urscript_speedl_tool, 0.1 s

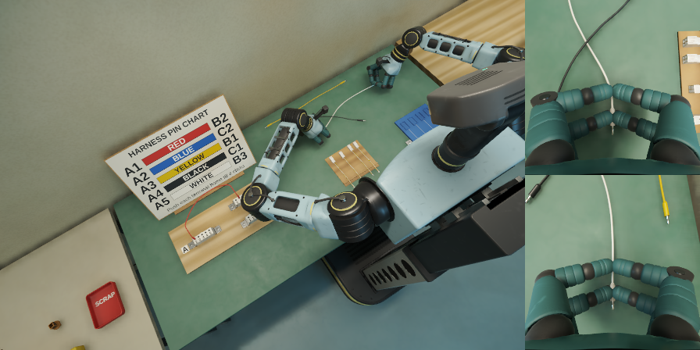R 329 1035 814, -49 85 -20, -39 -1 92, 0, tips 19 -6 109, 19 7 109, -19 7 109, -19 -7 109. L 107 1035 613, 46 85 26, 49 0 -87, 0, tips 19 6 109, 19 -7 109, -19 -7 109, -19 7 109. Base. Camera 1056, -11 92 39, 99 12 0

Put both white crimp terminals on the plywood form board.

speedl(in_tool([-0.011, -0.104, -0.015, 0.18, 0.05, -0.20]), a=5) # right
rq_move(255) # right
set_thumb([0.000, 0.000, 0.000]) # right
set_index([0.000, 0.000, 0.000]) # right
set_middle([0.000, 0.000, 0.000]) # right
set_ring([0.000, 0.000, 0.000]) # right
speedl(in_tool([0.001, 0.075, 0.000, -0.03, 0.00, 0.06]), a=5) # left
rq_move(255) # left
set_thumb([0.000, 0.000, 0.000]) # left
set_index([0.000, 0.000, 0.000]) # left
set_middle([0.000, 0.000, 0.000]) # left
set_ring([0.000, 0.000, 0.000]) # left
set_base([0.000, 0.000, 0.00])
